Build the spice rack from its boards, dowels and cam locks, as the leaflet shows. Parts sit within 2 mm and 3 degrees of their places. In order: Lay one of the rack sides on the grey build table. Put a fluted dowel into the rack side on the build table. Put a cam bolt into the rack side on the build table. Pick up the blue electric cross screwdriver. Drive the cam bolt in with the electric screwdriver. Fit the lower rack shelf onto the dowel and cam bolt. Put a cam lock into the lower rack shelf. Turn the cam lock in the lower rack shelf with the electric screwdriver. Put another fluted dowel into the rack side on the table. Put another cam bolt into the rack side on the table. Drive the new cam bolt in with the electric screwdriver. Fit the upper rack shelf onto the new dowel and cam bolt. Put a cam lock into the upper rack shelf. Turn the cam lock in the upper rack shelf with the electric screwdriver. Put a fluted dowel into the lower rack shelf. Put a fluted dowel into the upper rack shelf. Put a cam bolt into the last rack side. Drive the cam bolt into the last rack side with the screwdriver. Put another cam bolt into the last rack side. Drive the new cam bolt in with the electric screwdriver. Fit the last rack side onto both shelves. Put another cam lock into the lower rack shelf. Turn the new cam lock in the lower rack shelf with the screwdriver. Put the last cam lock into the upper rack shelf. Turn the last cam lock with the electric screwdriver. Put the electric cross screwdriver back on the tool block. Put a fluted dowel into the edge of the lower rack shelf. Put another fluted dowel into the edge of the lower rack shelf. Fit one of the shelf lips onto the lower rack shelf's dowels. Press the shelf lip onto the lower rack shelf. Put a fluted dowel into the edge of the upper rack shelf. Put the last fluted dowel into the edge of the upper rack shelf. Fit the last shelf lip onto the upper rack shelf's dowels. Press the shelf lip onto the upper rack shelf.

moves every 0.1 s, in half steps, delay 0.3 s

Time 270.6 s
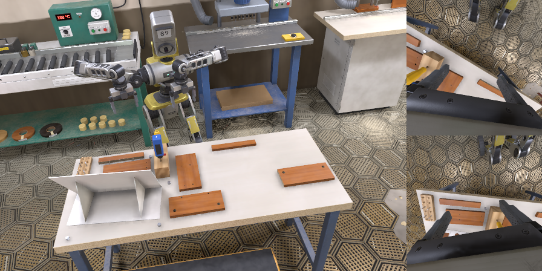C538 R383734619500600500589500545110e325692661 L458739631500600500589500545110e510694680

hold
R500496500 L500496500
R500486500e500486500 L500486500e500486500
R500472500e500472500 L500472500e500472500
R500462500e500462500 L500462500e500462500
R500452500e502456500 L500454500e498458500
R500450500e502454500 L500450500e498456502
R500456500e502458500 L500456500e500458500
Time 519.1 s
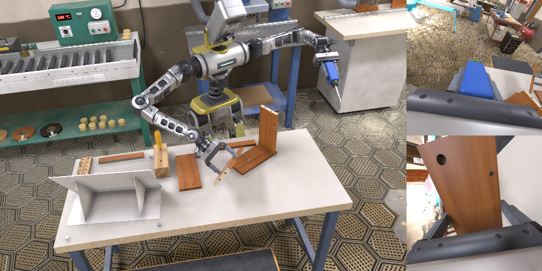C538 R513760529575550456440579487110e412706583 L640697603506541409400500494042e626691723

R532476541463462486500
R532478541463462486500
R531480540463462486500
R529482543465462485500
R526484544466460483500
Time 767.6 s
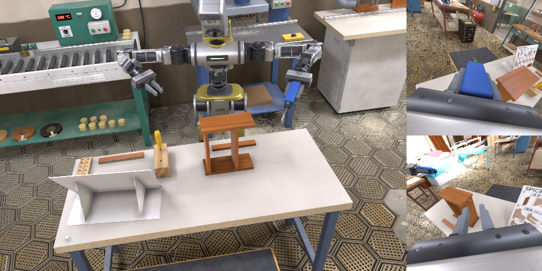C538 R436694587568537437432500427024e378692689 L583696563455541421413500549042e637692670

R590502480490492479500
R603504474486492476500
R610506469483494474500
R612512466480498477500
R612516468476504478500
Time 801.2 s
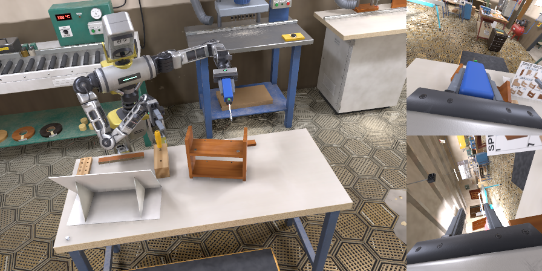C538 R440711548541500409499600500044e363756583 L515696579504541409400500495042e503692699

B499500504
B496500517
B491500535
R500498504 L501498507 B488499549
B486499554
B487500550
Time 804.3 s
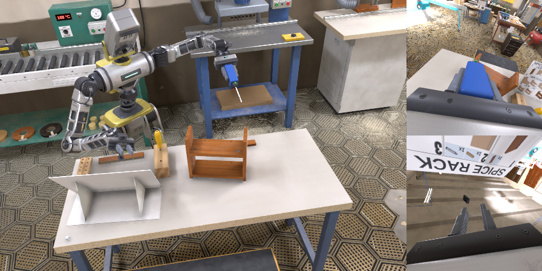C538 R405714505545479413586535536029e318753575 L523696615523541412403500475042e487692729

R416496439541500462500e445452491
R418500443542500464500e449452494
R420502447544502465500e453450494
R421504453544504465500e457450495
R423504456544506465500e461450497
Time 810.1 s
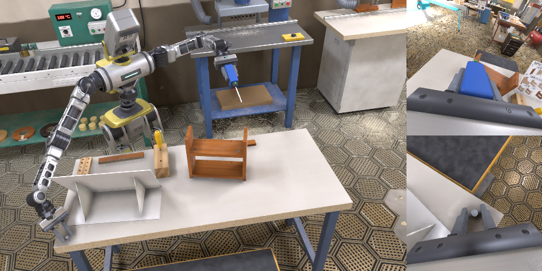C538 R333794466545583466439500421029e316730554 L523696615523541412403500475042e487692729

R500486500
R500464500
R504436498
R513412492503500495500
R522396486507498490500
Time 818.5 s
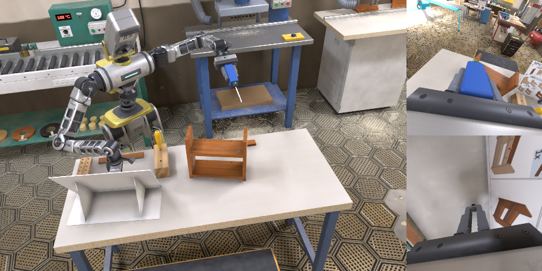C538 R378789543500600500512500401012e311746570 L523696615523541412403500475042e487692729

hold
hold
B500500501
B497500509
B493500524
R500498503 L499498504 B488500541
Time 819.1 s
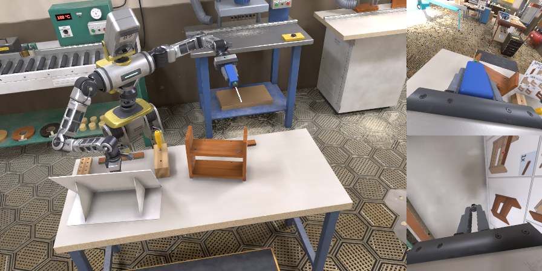C538 R378785543500600500512500401012e312745568 L523696615523541412403500475042e487692729

R502498501 B484499554
R502500501 L499498504 B482499562
B481499564
L499498501 B482499562
B484499555
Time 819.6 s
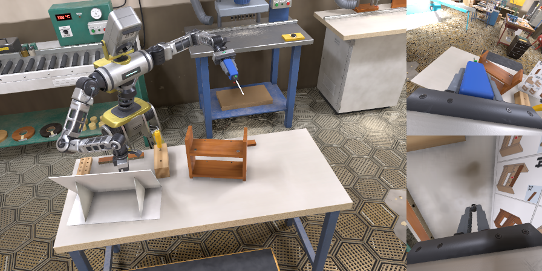C538 R388785547500600500523500403012e319745565 L524697636533541415407500463042e474692745

B487499543
L500498497 B492500528
hold
R499500498 L503500493
L501500494
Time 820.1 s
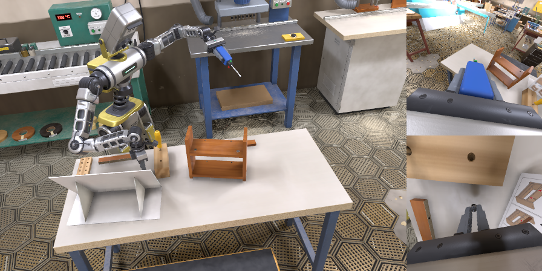C538 R404785558500600500543500410012e334745561 L518696673550541424416500445042e446692771

hold
hold
hold
hold
R510480493497494492500
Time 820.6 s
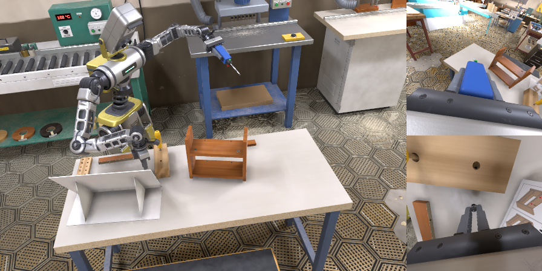C538 R406785560500600500546500411012e336745561 L517696678552541425418500443042e444692773

R523456484493488483500
R534434476490482475500
R544420469488476472500
R554408465483472468500
R559400466480468468500
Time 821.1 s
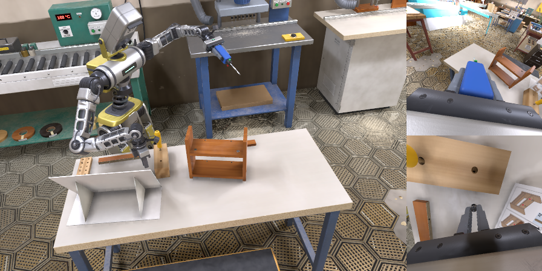C538 R409780558506600498550495413012e335743559 L517696678552541425418500443042e444692773

R565398467478464472500
R570400468476464473500
R575406472474462477500
R579412477470460482500
R579422481469458487500
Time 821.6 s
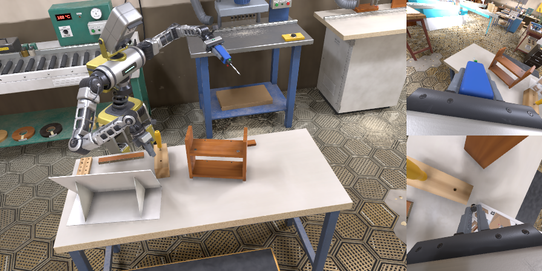C538 R422757550533594488565468431012e340736553 L517696678552541425418500443042e444692773

R581430483470456492500
R580442488469456497500
R576456493470458502500
R571470497470456506500
R566480500472456509500
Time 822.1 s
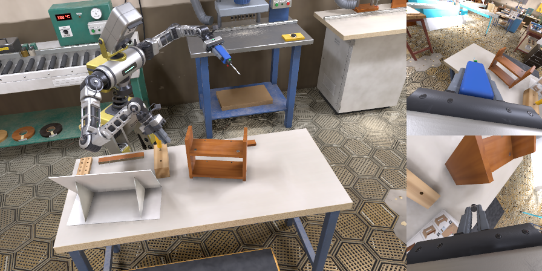C538 R446731543555581483578442476012e357728548 L517696678553541425418500442042e444692773

R560490502474456511500
R555498505473454514500
R550506509475454517500
R546512510478456518500
R537518511479456519500
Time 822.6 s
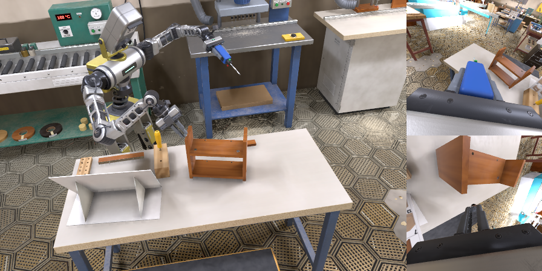C538 R465723542557581485581448526012e375720548 L517696678552541425418500442042e444692773

R528522512480454521500
R522526514484454523500
R516528516486454525500
R507530517488456528500
R498532518492458530500
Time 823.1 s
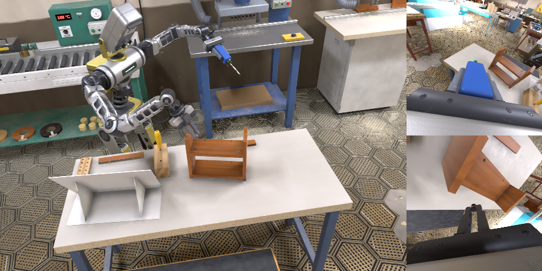C538 R477727545547588490567472569012e388712552 L517696678552541425418500442042e444692773

R489530520493458532500
R482528520497460534500
R478528520499464537500
R475524520501468536500
R484514511502480523500
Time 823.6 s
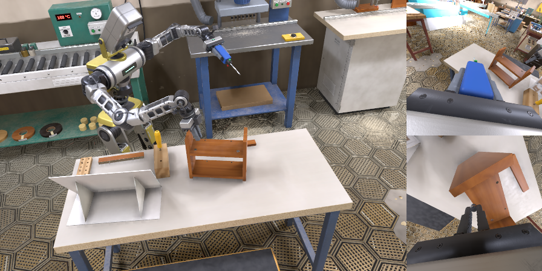C538 R479735549527596496540493591012e398706558 L517696678552541425418500442042e444692773

hold
hold
hold
hold
hold
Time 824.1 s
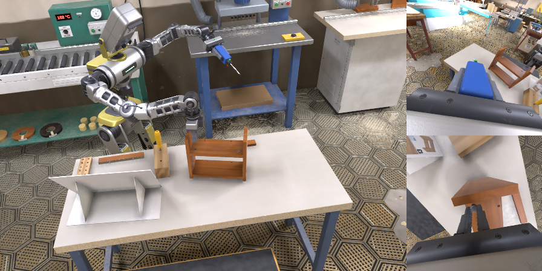C538 R474741554500600500514500599012e405702564 L517696678552541425418500443042e444692773

R498500501
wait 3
R499520498
R499538498
R500544497
R500540497
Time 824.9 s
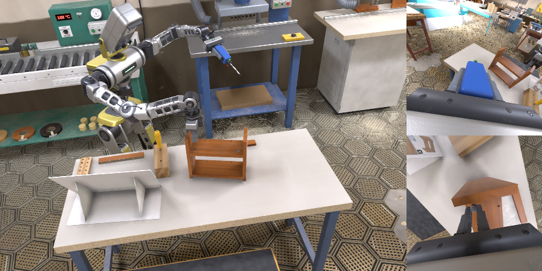C538 R474740554500600500515500599012e404703564 L517696678552541425418500443042e444692773

R497530500
R497520500
R500514500
R500512500
R500512500
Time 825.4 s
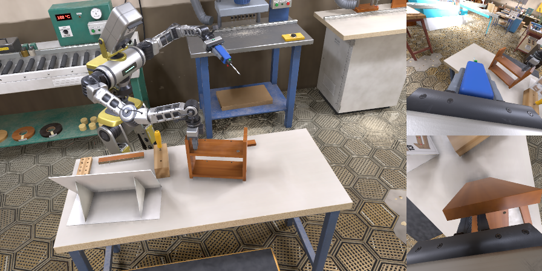C538 R474750553500600500515500599012e403708564 L517696678552541425418500443042e444692773

R500516500
hold
hold
hold
hold
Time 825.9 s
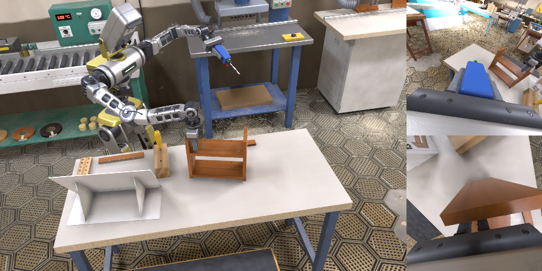C538 R473752553500600499515501599012e403709564 L517696678552541425418500443042e444692773

R500510500
R500504500
R500498500
R500494500
R503498500
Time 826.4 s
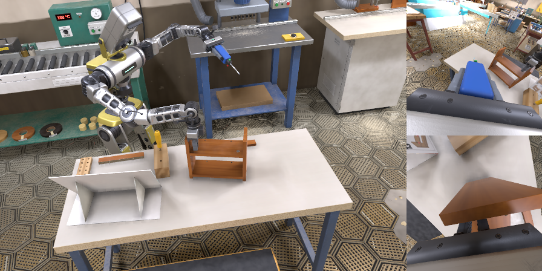C538 R474752553500600499515501599012e403709565 L517696678552541425418500443042e444692773

R503506500
R500512500
R500514500
R500508500
hold
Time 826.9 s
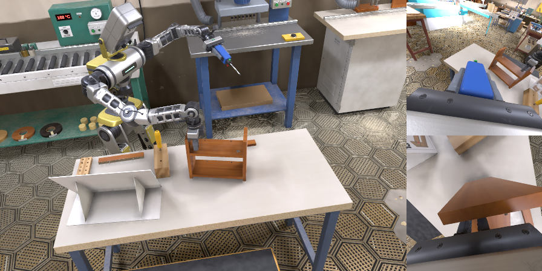C538 R474753553500600500515500599013e404709565 L517696678552541425418500443042e444692773

hold
R500502500500500500512
hold
hold
hold
R500490500
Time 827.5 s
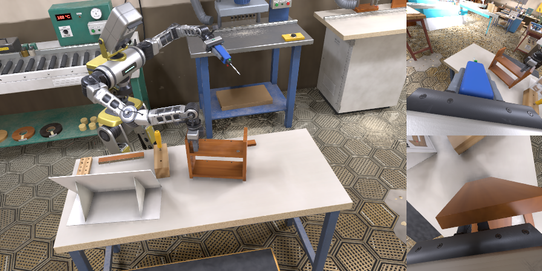C538 R474754553500600500515500599012e403709565 L517696678552541425418500443042e444692773

R500470500e504478495
R500440500
R499418498
R504418495505504494500
R512432489513512484500
R517454483522520475500
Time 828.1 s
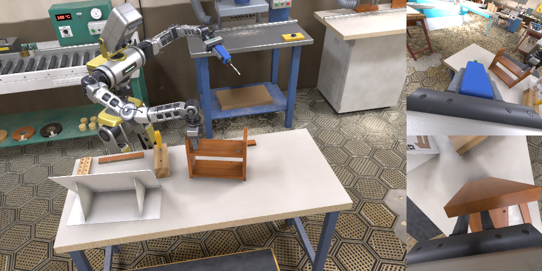C538 R474747553500600500515500599024e404705564 L517696678552541425418500443042e444692773

R520474479527524469500
R512484479529526468500
R505482482530528467500
R492476486530530467500
R479468490530530467500
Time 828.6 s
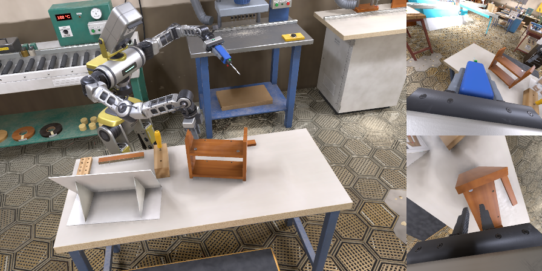C538 R477731550515598511525485596024e401700561 L517696678552541425418500443042e444692773

R462460498533528470500e418550462
R445452505535526470500
R429444510535526473500
R415440518534524476500
R407438524534522479500
